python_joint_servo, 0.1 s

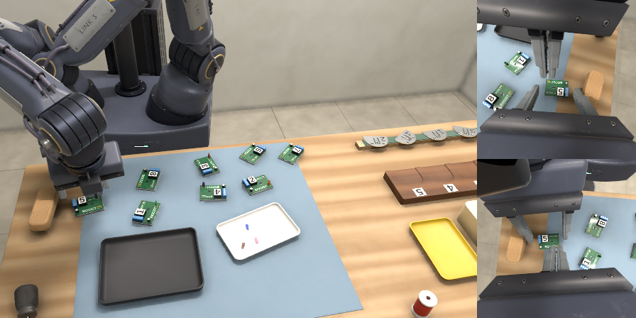R joints -17 62 34 58 -35 102 -150, 468 37 65, -34 -13 -93, -37 93 0, 3. L joints -36 37 11 111 -69 57 113, 441 6 41, 52 21 -83, 37 -93 0, 69. Torso joints 382. Camera 1014 278 636, -75 3 -67, 1 100 4
right.servo_j([-0.294, 1.082, 0.590, 1.012, -0.610, 1.776, -2.621])
right.gripper.move(0.003)
left.servo_j([-0.627, 0.652, 0.196, 1.934, -1.203, 1.003, 1.978])
left.gripper.move(0.069)
torso.move(0.382)

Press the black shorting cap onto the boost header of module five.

right.gripper.move(0.000)
left.servo_j([-0.628, 0.663, 0.191, 1.937, -1.213, 0.995, 1.991])
